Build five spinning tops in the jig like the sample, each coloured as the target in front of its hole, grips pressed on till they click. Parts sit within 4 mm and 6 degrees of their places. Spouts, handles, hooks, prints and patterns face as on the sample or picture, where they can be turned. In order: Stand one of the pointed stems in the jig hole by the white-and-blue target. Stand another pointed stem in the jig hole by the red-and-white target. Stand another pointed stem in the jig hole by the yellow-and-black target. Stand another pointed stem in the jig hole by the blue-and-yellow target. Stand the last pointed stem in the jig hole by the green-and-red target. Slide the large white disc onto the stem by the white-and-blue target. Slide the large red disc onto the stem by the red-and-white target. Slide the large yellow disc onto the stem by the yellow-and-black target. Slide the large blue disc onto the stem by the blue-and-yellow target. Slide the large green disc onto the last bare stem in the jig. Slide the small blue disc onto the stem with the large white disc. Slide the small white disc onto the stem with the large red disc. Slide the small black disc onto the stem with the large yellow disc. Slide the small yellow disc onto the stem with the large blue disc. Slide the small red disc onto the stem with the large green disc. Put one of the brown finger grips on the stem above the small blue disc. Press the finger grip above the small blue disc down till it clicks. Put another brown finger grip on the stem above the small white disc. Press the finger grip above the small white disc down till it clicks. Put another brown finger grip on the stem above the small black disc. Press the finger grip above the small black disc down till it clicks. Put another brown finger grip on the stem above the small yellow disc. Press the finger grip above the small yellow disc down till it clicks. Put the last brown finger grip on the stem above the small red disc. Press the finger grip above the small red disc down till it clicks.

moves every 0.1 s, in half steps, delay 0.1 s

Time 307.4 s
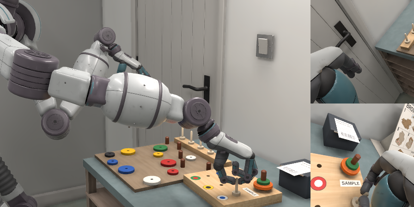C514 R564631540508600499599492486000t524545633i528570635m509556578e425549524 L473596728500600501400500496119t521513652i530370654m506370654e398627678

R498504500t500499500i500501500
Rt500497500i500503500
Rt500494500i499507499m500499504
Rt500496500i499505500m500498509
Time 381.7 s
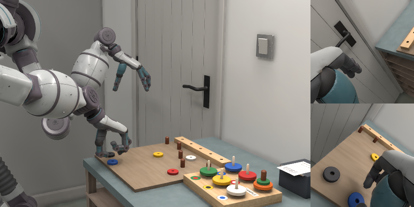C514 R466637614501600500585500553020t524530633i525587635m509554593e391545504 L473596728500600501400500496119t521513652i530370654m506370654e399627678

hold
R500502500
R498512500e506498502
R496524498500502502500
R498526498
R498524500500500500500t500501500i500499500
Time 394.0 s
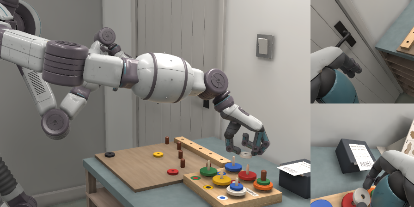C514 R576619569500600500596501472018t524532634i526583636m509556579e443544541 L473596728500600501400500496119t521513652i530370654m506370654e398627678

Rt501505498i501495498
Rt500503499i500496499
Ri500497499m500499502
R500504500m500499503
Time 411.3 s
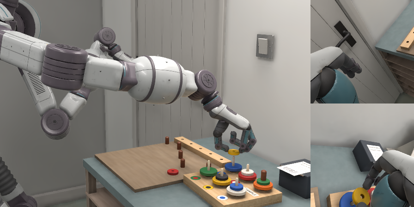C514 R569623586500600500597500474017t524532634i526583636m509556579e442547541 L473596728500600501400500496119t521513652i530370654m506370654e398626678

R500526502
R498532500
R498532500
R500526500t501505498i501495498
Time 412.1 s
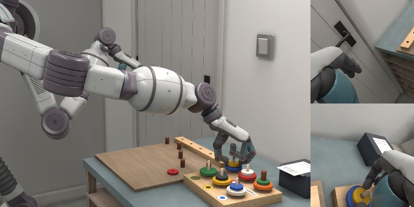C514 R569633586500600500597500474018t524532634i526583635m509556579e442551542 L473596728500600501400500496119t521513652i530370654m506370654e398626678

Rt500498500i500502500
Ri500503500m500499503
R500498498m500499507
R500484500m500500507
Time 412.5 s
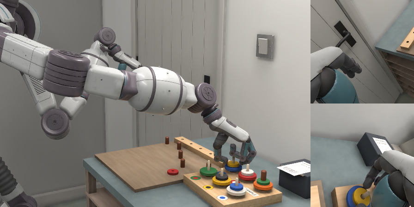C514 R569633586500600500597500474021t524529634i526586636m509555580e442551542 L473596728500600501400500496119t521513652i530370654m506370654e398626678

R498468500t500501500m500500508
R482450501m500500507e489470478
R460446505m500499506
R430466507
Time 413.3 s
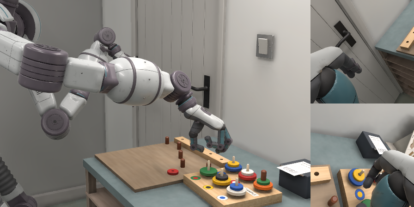C514 R546624588501600499597499474020t524530634i526587636m509554593e431546528 L473596728500600500400500496119t521513652i530370654m506370654e398627678

R397534512
R406538511e455504466
R416542509e463504475
R442538508
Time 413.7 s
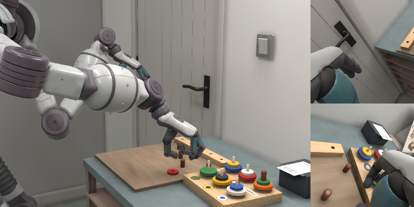C514 R525632590501600500597499474020t524530634i526587636m509554593e419547519 L473596728500600500400500496119t521513652i530370654m506370654e398627678

R468530505
R486520501
R498506500
hold
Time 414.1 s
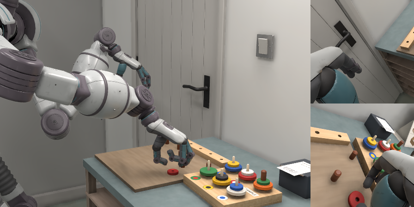C514 R518637591500600500597500474020t524530634i526587636m509554593e416549517 L473596728500600500400500496119t521513652i530370654m506370654e398626678

hold
R500514500
R500526502500502500500
R500530502
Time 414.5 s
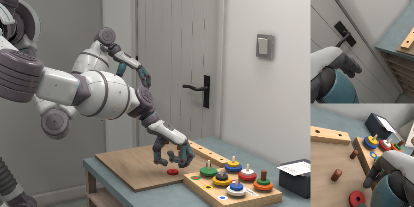C514 R518639591500600500597500474020t524530634i526587636m509554593e416549518 L473596728500600501400500496119t521513652i530370654m506370654e398626678

R502522500t500501500i500498500
R500512500t500505500i500495500
R498504500500498500500i500495500
Rt500502500i500498500
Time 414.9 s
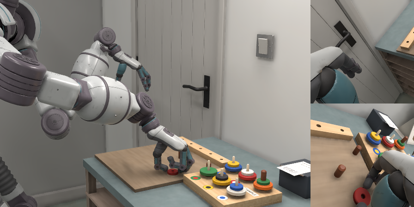C514 R519643591500600500596500473017t524532634i526584636m509554593e417551519 L473596728500600501400500496119t521513652i530370654m506370654e398626678

Rt500500499i500498499
Rt501502498i501496498m500500497
Rt501504497i501494497m500499496
R500498500i501495498
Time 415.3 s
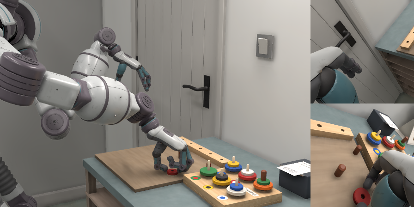C514 R518643591500600500597500474017t524531634i526583635m509554591e417551519 L473596728500600501400500496119t521513652i530370654m506370654e398626678

R502488500t500506498i501494498m500500496
R506474496m500500496
R518458491m500500496
R535446481m500500496
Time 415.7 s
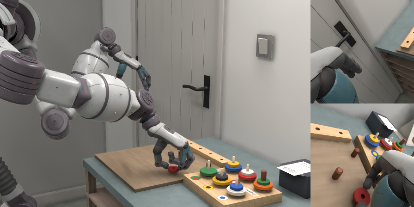C514 R519639591500600500597500474017t524532634i526583635m509554586e416550518 L473596728500600501400500496119t521513652i530370654m506370654e398626678

R551440472
R561442466m500500496
R569448465e520474509
R572454461
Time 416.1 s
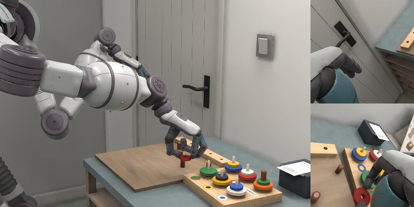C514 R531626584499600500597501474017t524532634i526583635m509554581e418546518 L473596728500600501400500496119t521513652i530370654m506370654e398626678

R570464461m500502498
R561478464
R545494476
R527506485
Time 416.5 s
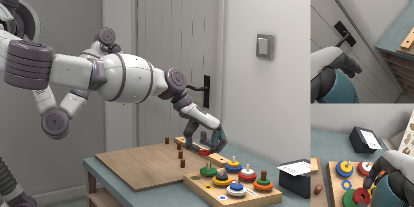C514 R545620577499600500597501474017t524532634i526583635m509555579e423542522 L473596728500600501400500496119t521513652i530370654m506370654e398627678

hold
R502502500
hold
hold
R500510502
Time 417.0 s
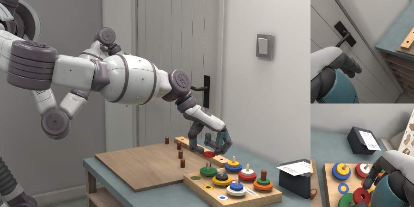C514 R547621575500600500597500474018t524532634i526583635m509556579e425543523 L473596728500600501400500496119t521513652i530370654m506370654e398626678

R500520502
R500524500
R500522498
R500528500
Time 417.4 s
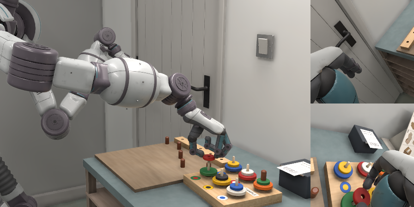C514 R547624576500600500597500474018t524532634i526583635m509556579e425544523 L473596728500600501400500496119t521513652i530370654m506370654e398627678

R500532500
R500530500
R500526500t500505498i500496499
R500518500t500502500i500499500
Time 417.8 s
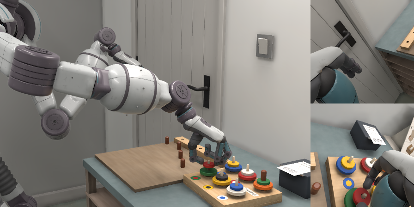C514 R547630576500600500597500474018t524532634i526583635m509556579e426547524 L473596728500600501400500496119t521513652i530370654m506370654e398626678

Rt500499500i500501500
R500500502
Rt500498500
Rt500498500i500502500m500499502
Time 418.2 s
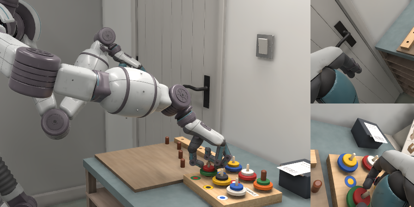C514 R547633576500600500597500474018t524531634i526584635m509556579e426548525 L473596728500600501400500496119t521513652i530370654m506370654e398626678

Rt500499500m500499506
R500498500m500500507
R500486500m500500508
R500472500m500500507
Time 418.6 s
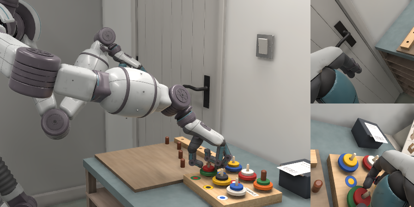C514 R547633576500600500597500474020t524530634i526586635m509555584e426548525 L473596728500600501400500496119t521513652i530370654m506370654e398626678

R502456506500496500500m500500506
R501450516500490500500t500502500i500498500
R505468534500482500500t500505500i500495500e508482502
R508496550500472500500
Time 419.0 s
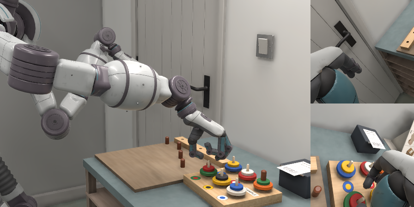C514 R547624577500600500597500477020t524530634i526586635m509555592e425545524 L473596728500600501400500496119t521513652i530370654m506370654e398626678

R510518560500468500500i500496500
R510526560500468500500t500502500
R508534558502470500500i500499500
R508538552502472500500t500498499i500498499
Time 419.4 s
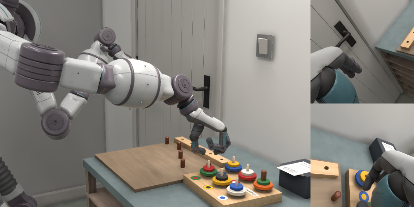C514 R549626590500600499600500500012t524535634i526580635m509555592e429545527 L473596728500600501400500496119t521513652i530370654m506370654e398627678

R505536536500480500500t500501499i500497499m500500498
R501528520500490500500t500501500i500500501m500500501
R502514508502496500500t500501500i500499500m499500500
Rt500501500i500502500m500500502
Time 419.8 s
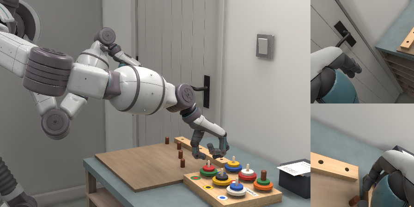C514 R550634598500600499599500515011t524536633i526578635m509555591e433549531 L473596728500600501400500496119t521513652i530370654m506370654e398627678

Ri500501500m500500501
hold
R500502500
R500508500
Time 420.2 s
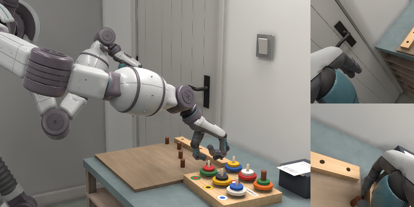C514 R551634598500600500599500515010t524537633i526580635m509555593e433549531 L473596728500600501400500496119t521513652i530370654m506370654e398627678

R498518500
R498526500
R500528500t500501500i500498500
R500524500t500505500i500495500
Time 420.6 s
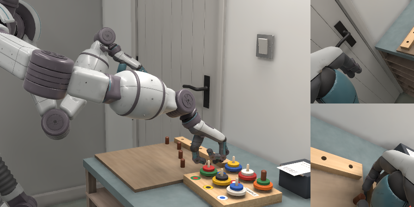C514 R550638598500600500599500515010t524537633i526580635m509555593e433550532 L473596728500600501400500496119t521513652i530370654m506370654e398627678

R500518500
Ri501495500
R500502500t500502500i501495500
Rt500498499i500499499m500500499
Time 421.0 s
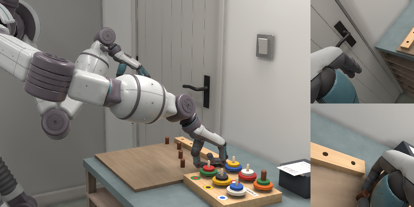C514 R550641598500600500599500515004t524541633i527575636m509555593e433552533 L473596728500600501400500496119t521513652i530370654m506370654e398627678

Rt500501499i500498498m500500497
Rt501504498i501497497m500499496
Rm500500496
R500498500t501505499i501495499m500500496
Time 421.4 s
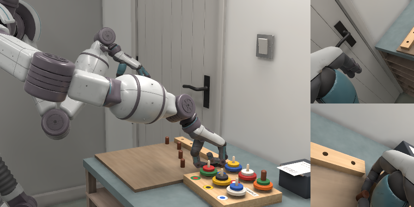C514 R550641598500600500599500515003t524541632i527573634m509554590e433552533 L473596728500600501400500496119t521513652i530370654m506370654e398627678

R500486500m500500496
R502470496m500500496
R507450478500504500500t500505498i500495498m500500496
R510438456500508500500m500500496e491464482
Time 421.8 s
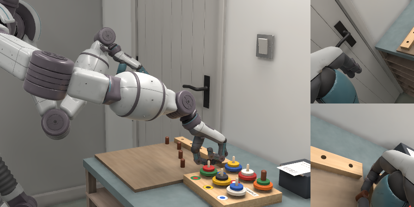C514 R551637597500600500599500515002t524541633i527573635m509555585e433551532 L473596728500600500400500496119t521513652i530370654m506370654e398627678

R514436434500514500500
R519444421500516500500m500500497
R521456411500518500500
R523462407500520500500t501505498m500501498
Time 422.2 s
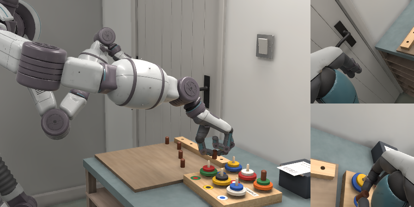C514 R554624582500600500600500505002t524541633i527573635m509555580e430544527 L473596728500600500400500496119t521513652i530370654m506370654e398627678

R522470405500520500500
R522476401498520500500
R524482401498520500500
R524488403498520500500
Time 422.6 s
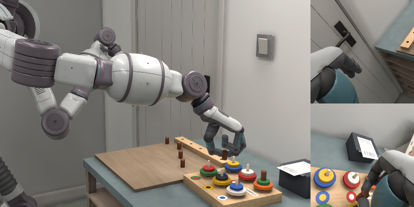C514 R559618561500600500599500489003t524541633i527573635m509555579e427542524 L473596728500600500400500496119t521513652i530370654m506370654e398627678

R521496407498520500500e502494500
R519504417500518500500e504496502
R514512442500512500500
R507516468498506498500
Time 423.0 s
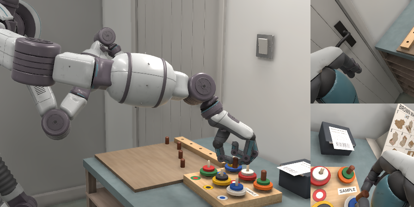C514 R563618542499600501597501476003t524541633i527573635m509555579e427541524 L473596728500600501400500496119t521513652i530370654m506370654e399627678

R502512488
hold
hold
hold
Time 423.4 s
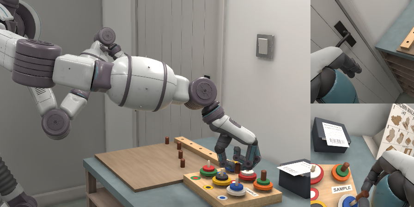C514 R564620539500600500597500474003t524541633i527573635m509555579e428542525 L473596728500600501400500496119t521513652i530370654m506370654e399627678

R502512502
R502526500
R500530500
R500526500
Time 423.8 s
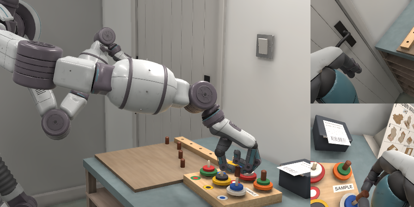C514 R564623539500600500597500474003t524541633i527573635m509555579e428543525 L473596728500600501400500496119t521513652i530370654m506370654e399627678

R500526500
R500526500t501504499
R500516500t500501500i500499500
R500508500t500499500i500501500
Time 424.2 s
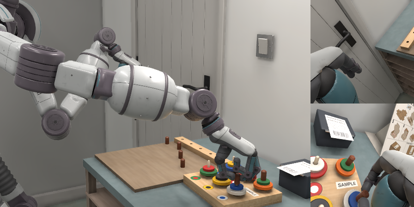C514 R564628540500600500597500474003t524541633i527573635m509555579e429546526 L473596728500600501400500496119t521513652i530370654m506370654e399627678

hold
Rt500499500i500501500
Rt500499500i500501500
Rt500497500i499503500
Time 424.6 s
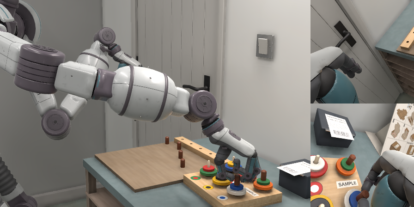C514 R564629540500600500597500474005t524540633i527575636m509555579e429546527 L473596728500600501400500496119t521513652i530370654m506370654e399627678

Rt500495500i499505499
Rt500496500i499503500
Rt501499500i500503500m500499503
R500498500i500501500m500500507
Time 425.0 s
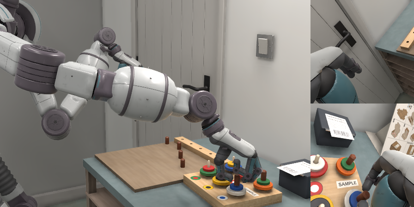C514 R564629540500600500597500474012t523535633i526579635m509555579e429546526 L473596728500600501400500496119t521513652i530370654m506370654e399627678

R500486500m500500507
R500474500t500501500i500498500m500500511
R498468498t500504500i501495500
R498470498
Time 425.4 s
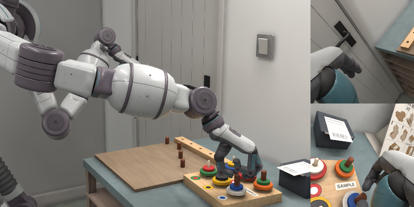C514 R564625540500600500597500474010t524537633i526579635m509554590e428545526 L473596728500600501400500496119t521513652i530370654m506370654e399627678

R500480500t500504500i501495500
Ri500495500
Rt500502500i500495500
R500504500t500503500i500495500
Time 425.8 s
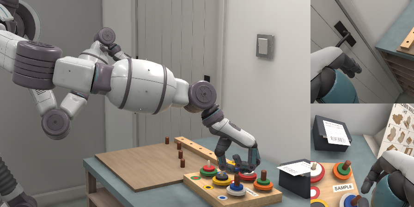C514 R564622539500600500597500474002t524541633i527572635m509555593e428543525 L473596728500600501400500496119t521513652i530370654m506370654e399627678

R500504500t500504500i501495500
R500506500t500504500i501495500
R500506500t500504500
R500508500t500504500
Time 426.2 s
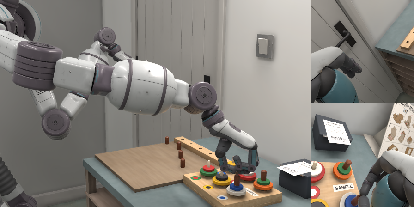C514 R564623539500600500597500474000t524545633i528566635m509555593e428544525 L473596728500600501400500496119t521513652i530370654m506370654e399627678

R500516500t500504500
R500524500t500504500
R498536498t500504500
R498550498t500499500m500500499
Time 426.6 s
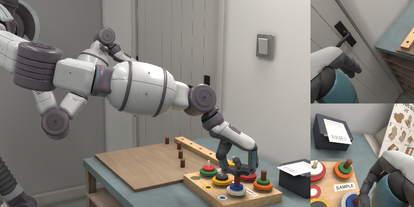C514 R564624540501600500597499474000t524548633i528565634m509555593e428544526 L473596729500600500400500496119t521513652i530370654m506370654e399627678

R498558498t501501500i500498500m500500498
R498566498t501503500i500496500m500499496
R498566498t501504500m500499496
Rm500500496
